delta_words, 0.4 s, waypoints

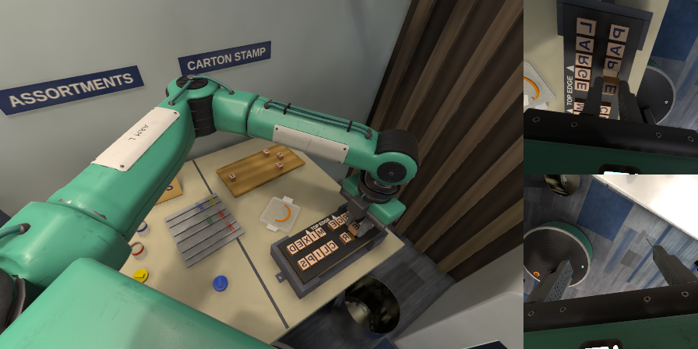R 599 253 -4, 0 100 0, 93 0 -37, 110. L 215 455 283, 1 100 0, 51 -1 -86, 21. Base. Head 22 45. Camera 560, 0 71 70, 100 0 0

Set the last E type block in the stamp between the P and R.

R right 0 tipaway 0 L down 18 away 1 close 21 B500500500 E499500
